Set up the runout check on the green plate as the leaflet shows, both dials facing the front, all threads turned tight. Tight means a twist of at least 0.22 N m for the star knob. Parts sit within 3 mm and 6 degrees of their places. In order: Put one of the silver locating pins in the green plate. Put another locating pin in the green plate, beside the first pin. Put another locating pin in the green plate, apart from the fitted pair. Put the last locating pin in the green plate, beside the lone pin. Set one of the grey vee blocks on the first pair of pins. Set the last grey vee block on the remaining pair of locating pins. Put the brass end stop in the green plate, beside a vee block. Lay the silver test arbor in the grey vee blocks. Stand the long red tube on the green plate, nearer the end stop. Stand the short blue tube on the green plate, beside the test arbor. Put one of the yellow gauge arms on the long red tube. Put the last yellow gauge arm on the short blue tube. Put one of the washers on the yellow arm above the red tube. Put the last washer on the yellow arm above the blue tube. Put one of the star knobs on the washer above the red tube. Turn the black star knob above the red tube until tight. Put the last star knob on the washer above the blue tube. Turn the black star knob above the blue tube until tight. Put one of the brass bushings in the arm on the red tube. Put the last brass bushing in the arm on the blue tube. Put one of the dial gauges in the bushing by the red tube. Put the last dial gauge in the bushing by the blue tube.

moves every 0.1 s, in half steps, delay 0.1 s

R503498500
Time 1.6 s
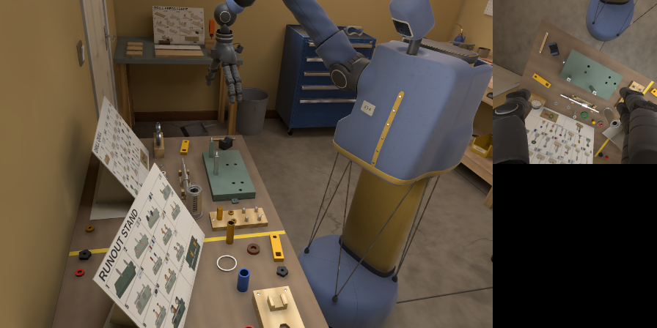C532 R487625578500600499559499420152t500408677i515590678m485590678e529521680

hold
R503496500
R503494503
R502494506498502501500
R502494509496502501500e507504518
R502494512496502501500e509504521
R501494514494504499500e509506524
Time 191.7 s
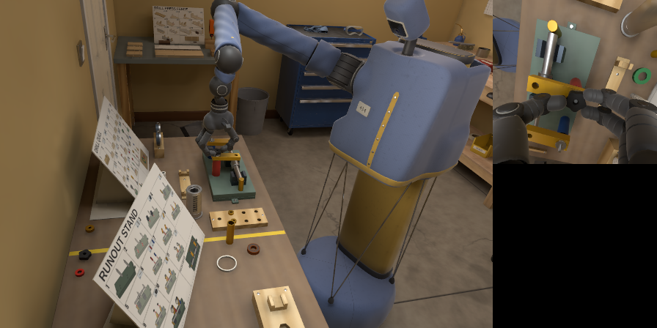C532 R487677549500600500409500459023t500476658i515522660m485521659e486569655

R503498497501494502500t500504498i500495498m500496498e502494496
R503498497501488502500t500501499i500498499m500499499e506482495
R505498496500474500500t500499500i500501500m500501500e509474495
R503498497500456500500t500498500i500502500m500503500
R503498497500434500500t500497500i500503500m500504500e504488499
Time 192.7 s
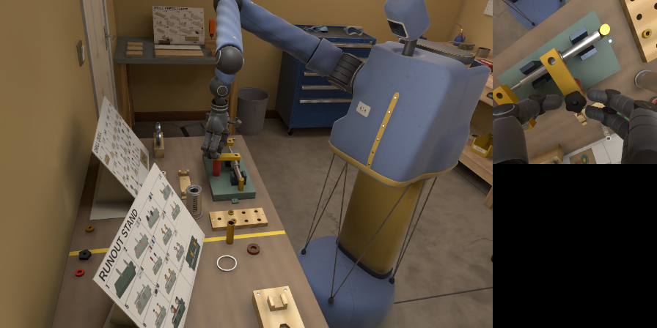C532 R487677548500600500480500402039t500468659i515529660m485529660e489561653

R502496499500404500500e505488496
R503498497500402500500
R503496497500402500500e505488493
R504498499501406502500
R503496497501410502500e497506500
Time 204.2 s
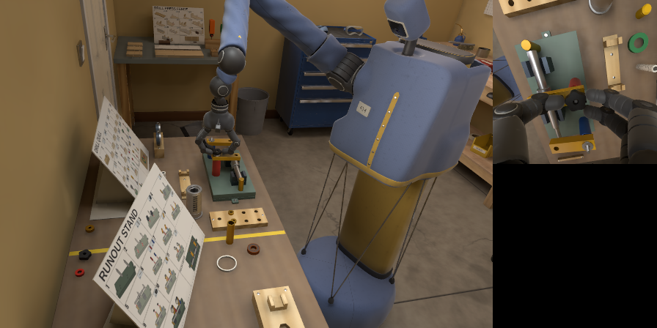C532 R487678549500600500400500505029t500472659i515524660m485523660e499538645

Rt500502499i500500499m500500499
Rt500505498i500498498m500499498
Rt500507498i500496498m500497498
Rt500505499i500496499m500497499
R503496497500502500500i500496499
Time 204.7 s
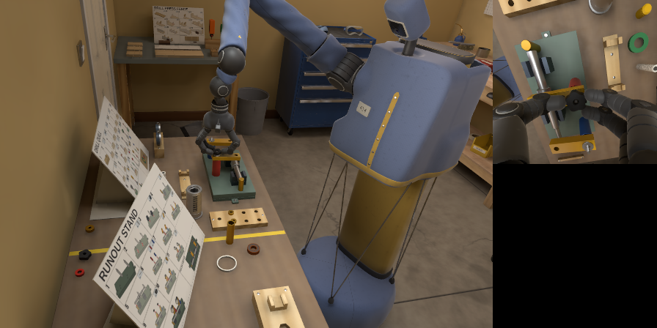C532 R487678549500600500400500505025t500475658i515524660m485521659e499538645

R503496497500532500500t500504498i500495498m500497499e486526511
R503496497500570503500m500496499
R503498500500592503500t500505498i500494498
R504496499500596500500t500506498m500495498
R504496499500596500500m500495498e488520507
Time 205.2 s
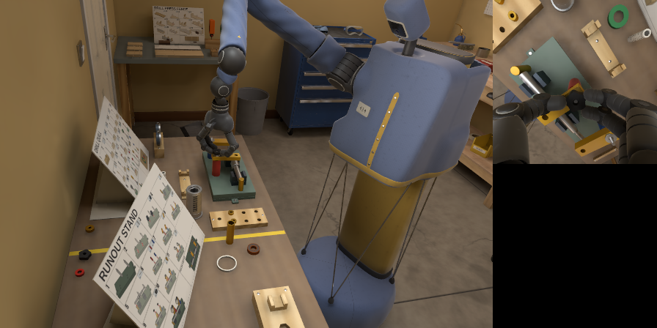C532 R487678548500600500427500568024t500476658i515523660m485521659e496545648

R504496499498596501500
R504496499498596501500e491520505
R504498499500596500500i500494497
R504498499501596502500
R504496499500594503500e491518505
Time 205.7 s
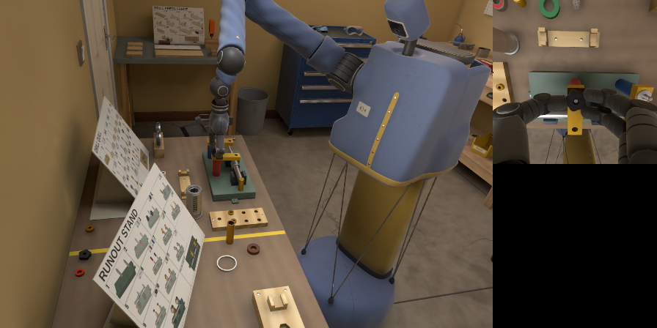C532 R487678548500600500500500600023t500476658i515522660m485520659e494549649

R504496499498594501500
R504496499500596500500e491520505
R504496499500596500500
R504496499500596503500e493516503
R504496499500596503500
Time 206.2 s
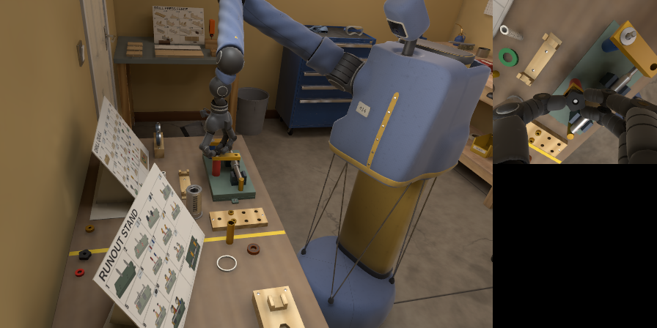C532 R487678548500600500578501563023t500475658i515522660m485520659e492553650

R504496499500596500500e493518503
R504496499500596500500
R504496499500594500500e493518503
R504496499498594501500
R504496499500596503500e494514505
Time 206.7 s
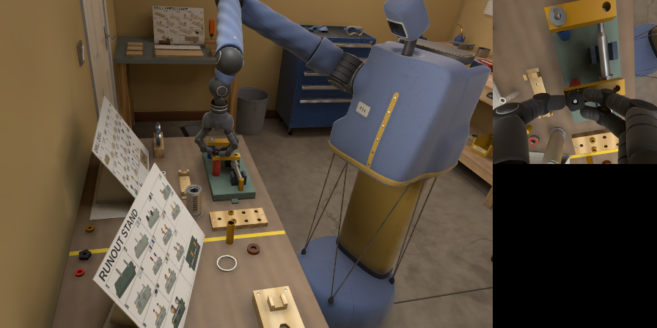C532 R486678548500600499598500478023t500475658i515521659m485520659e490557652

R504496499500596500500
R504496499500596500500
R504496499500596500500e494516505
R506496501500594503500t500508496i500496498m500497499
R506496501500594503500e495514504
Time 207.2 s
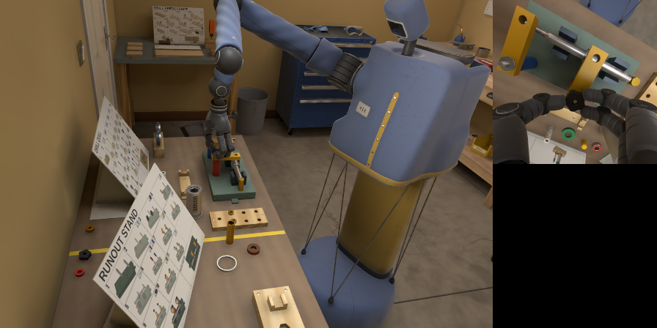C532 R486678548499600500544500410023t500475658i515521659m485520659e489561652

R504496499500596500500
R506496498500596500500e494516505
R506496498498596501500
R506496498498596501500e495514507
R506496498498596501500
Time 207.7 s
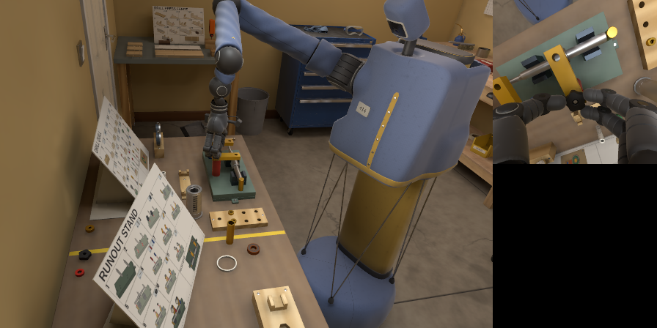C532 R486678549500600500456500410023t500475658i515522659m485520659e488564654

R506496498500594500500
R506496498500594500500e496514501
R506496498501570502500
R505494496501532502500
hold
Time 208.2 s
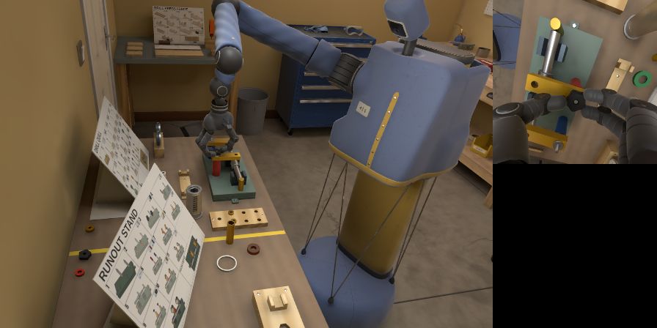C532 R487678549500600500410500457023t500476658i515522660m485521660e487567654

R503496497498500501500
hold
Rt500506497i500495498m500495498
R505496496500496500500t500503499i500497499m500498499e502494496
R505496496500492500500t500499500i500501500m500500501e505486496
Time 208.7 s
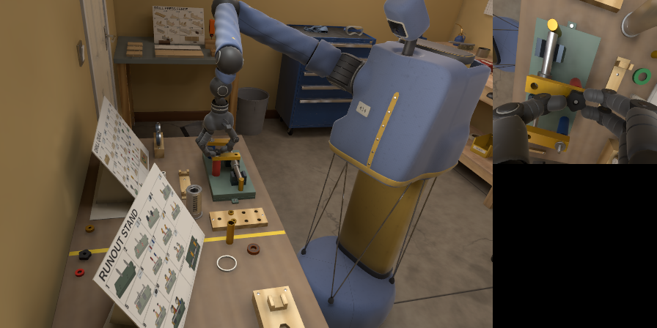C532 R487678549500600500410499457023t500476658i515523660m485521659e487566654

R503494497500480500500t500498500i500502500m500502500e509476495
R503496497500464500500t500497500i500503500m500503500e509476492
R503496497500444500500t500496500i500503500m500504500
R502496499500422500500t500495500i500504500m500507500e503492497
R500496500502408499500t500497500i500504500m500507500
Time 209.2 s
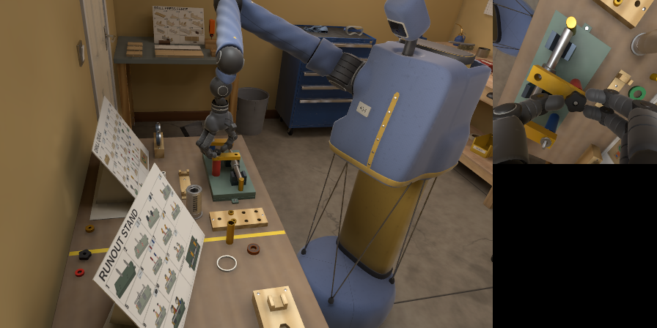C532 R487677549500600500442500418035t500470658i515528660m485528660e489561653

R500496500502404499500m500504500e505490496
R502498499500406500500m500501500
R503498497500406500500e505488496
R503496497500406500500
R503496497500406500500e497504500
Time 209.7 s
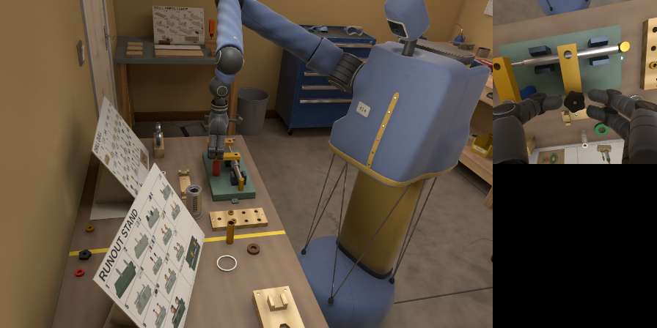C532 R487677548500600500519500402038t500469658i515530660m485530660e490557652

R503498500500408500500
R502498499500408500500
R503496497501408502500e505490493
R503496497501406502500
R504496499502406499500e505488496
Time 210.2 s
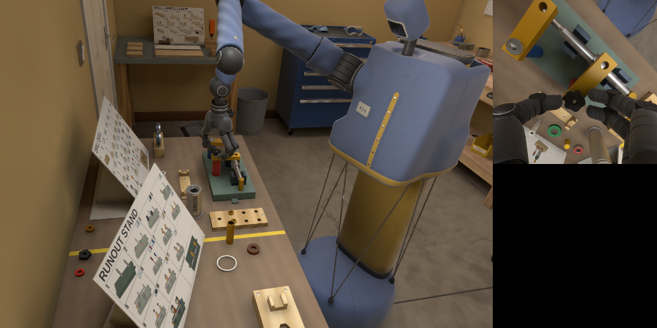C532 R487678548499600500587500452038t500469658i515530660m485530660e491556651

R504496499502406499500
R504496499500406500500e506486498
R504498499500406500500
R504496499500406500500e505488496
R503498500500406500500
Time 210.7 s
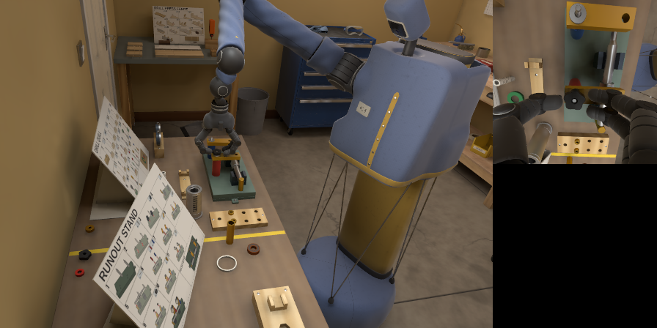C532 R487678548500600500593500537038t500469658i515530660m485530660e493551649

R503496500500406500500e506488495
R504498502500406500500
R506496501500406500500e508486494
R504496499500406500500
R503496500501406502500
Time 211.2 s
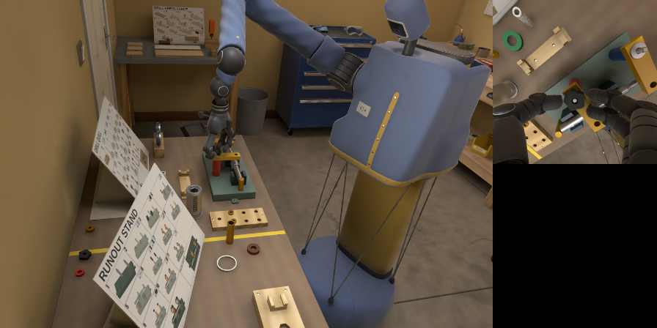C532 R487677548500600499530501596038t500469658i515530660m485530660e495547648

R504498502502406499500e507488492
R503498500502406499500
R503496500500406500500e508486494
R503496500500406500500
R504496502500404500500e508486494
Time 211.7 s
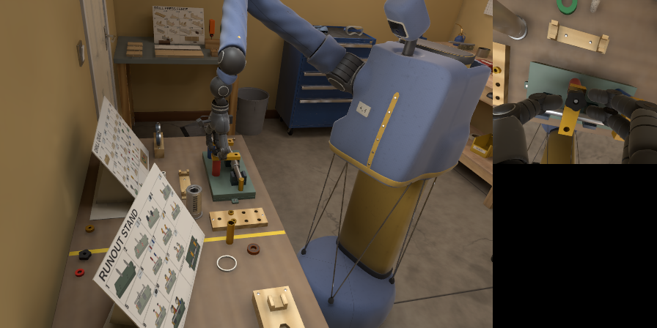C532 R487677548500600500444500583038t500469658i515530660m485530660e497542646

R501498502500406500500t500502501i500498500m500498500
R501496502500406500500t500503499i500498499m500498499e508486494
R501498502502406499500t500501500i500498500m500498500
R503496500502434499500t500502499i500498499m500498499
R502498499500472500500t500505498i500496498m500495498
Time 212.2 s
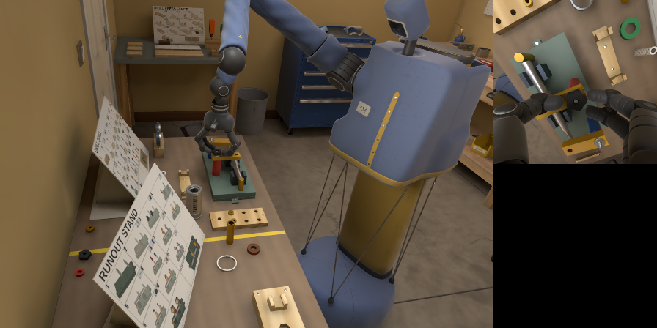C532 R487678549500600500401500517034t500471658i515528660m485528660e500538644

Rt500499501i500500501m500500501
Rt500499501i500500501m500500501
Rt500497501i500492501m500492501
R504496499t500502499i500498499m500498499
Rt500501500i500499500m500499500
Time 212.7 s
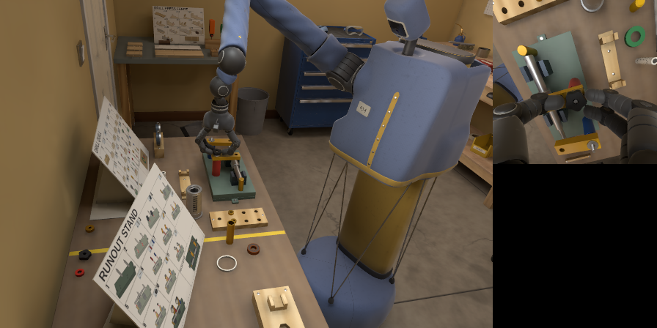C532 R487678549500600500401500514028t500472658i515523660m485522660e500538644

Rt500509501m500500501
Rt500505498i500494498m500495498
Rt500511494i500488495m500489495
Rt500515490i500484492m500485492
Ri500485493
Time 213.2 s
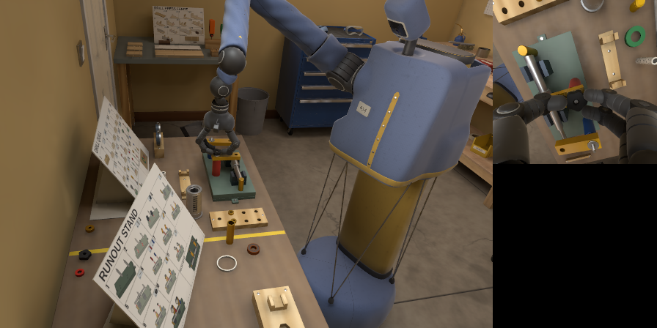C532 R487678549500600500401500514022t500477657i515522659m485521659e500538644

R504496499500528500500t500517491i500484493m500484493e479540519
R503496497498566501500i500483493e459578535
R502494499498590501500m500484493
R504496499500596500500t500517491
R504496499501598502500
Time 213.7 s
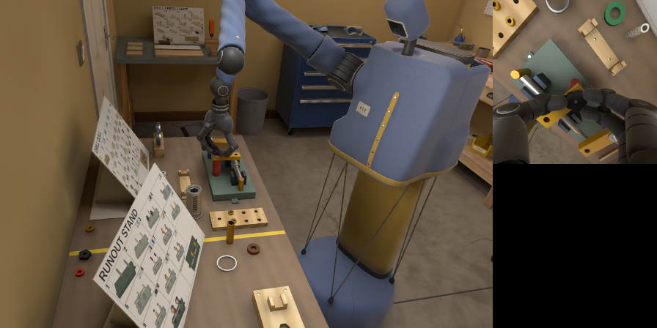C532 R487678548500600499426500567021t500477658i515521660m485520660e494549649

R504496499501598502500
R504496499500598500500e492518506
R504496499498598501500
R504496499500600503500
R504496499501598502500e491518502
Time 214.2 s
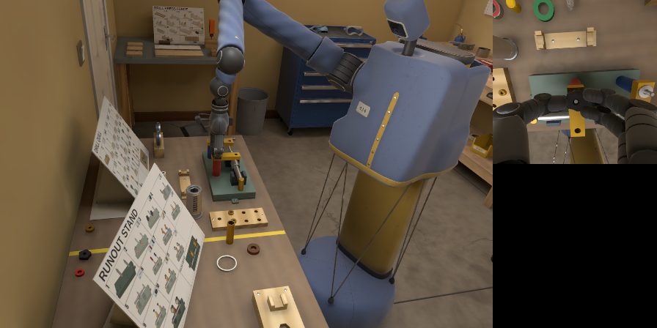C532 R487678548499600499508501600021t500477658i515521660m485520660e491554651

R504496499500598500500
R504496499500598500500e493516503
R504496499500598500500
R504496499500594500500e494516502
R506496501500592500500e498506501
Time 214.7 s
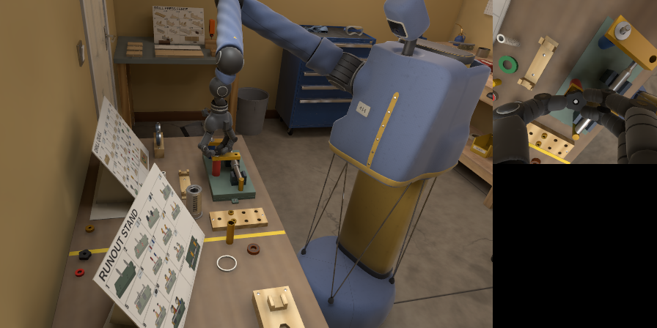C532 R486678548500600499583500555021t500476658i515521660m485519660e490558652

R506496501501592502500e500498497
R504496499501596502500
R504496499500598500500e494514505
R504496499498598501500
R506496501498598501500
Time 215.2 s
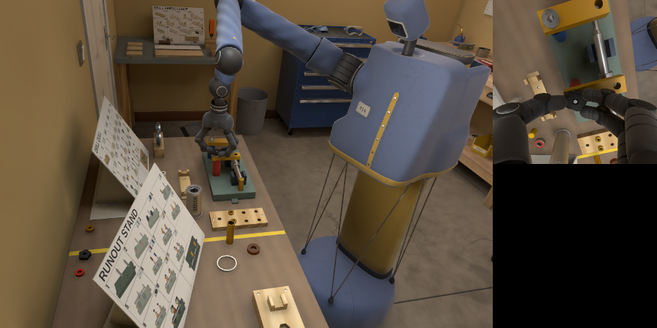C532 R486678548499600500595500470021t500476658i515521660m485519660e489559652

R507496499500598500500e494516505
R506496498500598500500
R506496498500598500500e495514504
R506496498498600501500
R507496499498600501500e495516507
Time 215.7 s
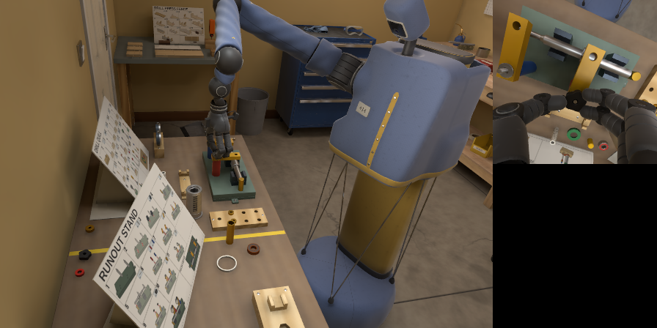C532 R486678549500600500525500403021t500476658i515520660m485519660e488563653

R506496498498588501500
R506496498500552500500
hold
hold
Rt500517491i500486493m500488494
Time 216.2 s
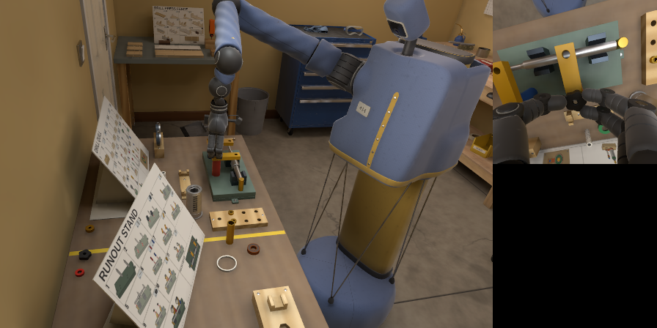C532 R486678549500600500495500400021t500476658i515520660m485519660e487564653

Rt500508496i500494497m500494497
Rt500499500i500500501m500500501
Rt500498500i500502500m500502500
Rt500498500i500503500m500503500
Rt500497499i500504499m500504499
Rt500494500i500508500m500509500
hold
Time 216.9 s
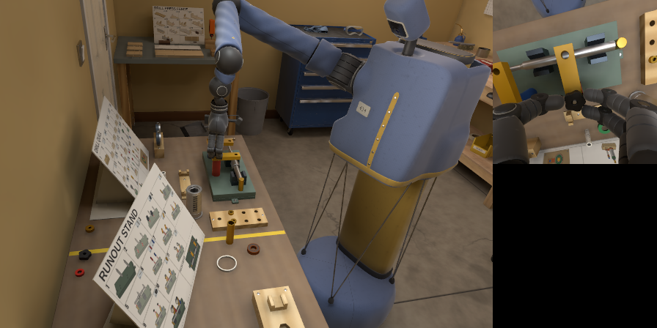C532 R487678548500600500494500400030t500471658i515524660m485523660e487564653

Rt500498500i500504500m500505500
R503496500t500501500
hold
hold
hold
R502484499e507482499
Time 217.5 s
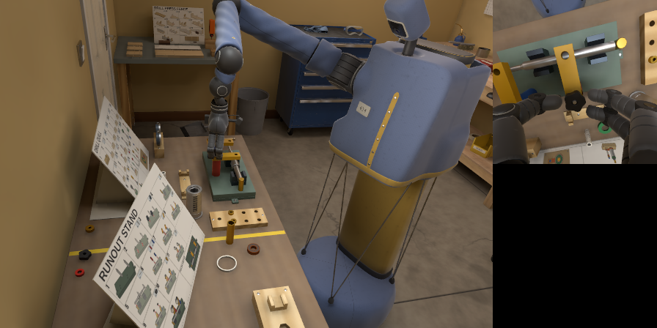C532 R487678548500600500494500400038t500468658i515529660m485530660e488564653

R502464499e517458499
R504456499e518458501
R504462499e511478504
R503476500e505492503
hold
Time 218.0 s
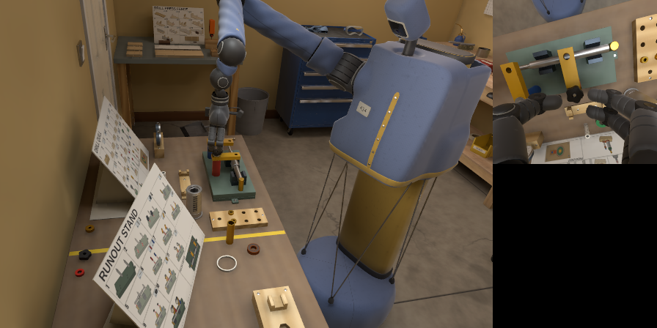C532 R487669548500600500494500400038t500468658i515529660m485530660e491556654

hold
hold
hold
B503501500
R503496500 B512504500
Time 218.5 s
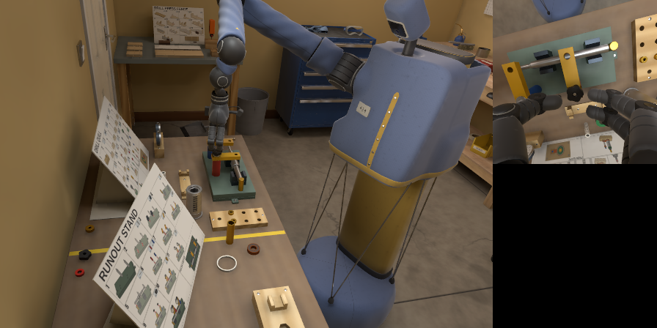C532 R486669548500600500494500400038t500468658i515529660m485530660e491556653

B522507499
B531510499
B539513499
B545516499
B547517499
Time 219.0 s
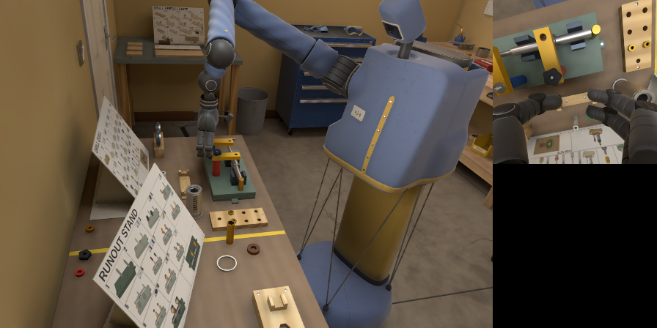C532 R473670531500600500494500400038t500468658i515529660m485530660e480556638

B547516500
B545515500
B540513500
B532511500
B523508500
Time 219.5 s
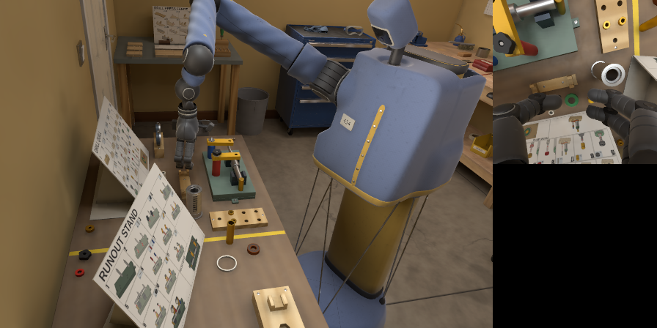C532 R461670515500600500494500400038t500469658i515529660m485530660e467555620

B512504500
hold
R504496502
hold
hold
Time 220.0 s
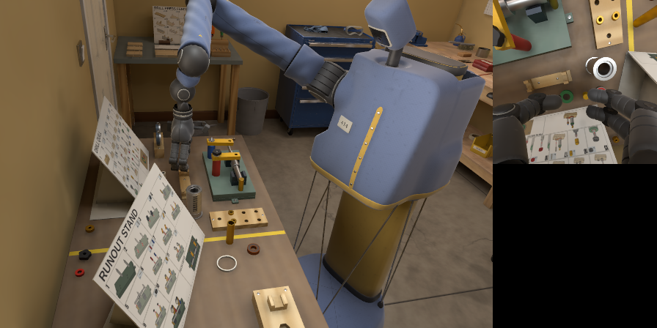C532 R460669512500600500494500400038t500469658i515529660m485530660e465555618

hold
hold
hold
hold
Rt500498504i500503504m500503504
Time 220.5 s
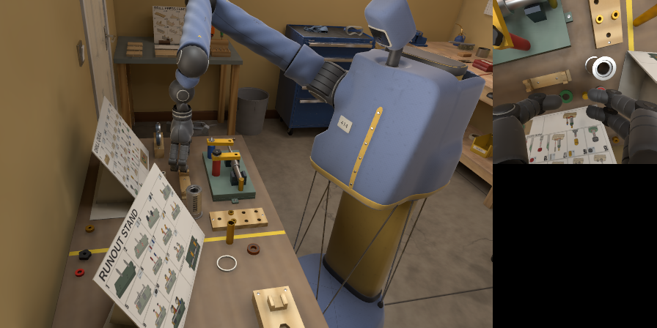C532 R460669512500600500494500400039t500468658i515529660m485530660e465556617

Rt500487512i500517513m500517513
Rt500467519i500539519m500539519
Rt500449514i500549513m500548513
Ri500541504m500540504
Rt500477499
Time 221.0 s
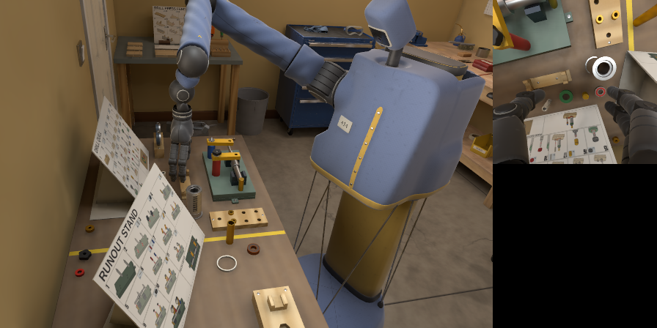C532 R460669512500600500494500400140t500419679i515581680m485581680e465556617

Rt500489498i500509499m500509499
hold
Rt500498500i500500499m500500499
R500476497t500511500i500491500m500491500
R497442493500498500500i500489500m500489500e516468497
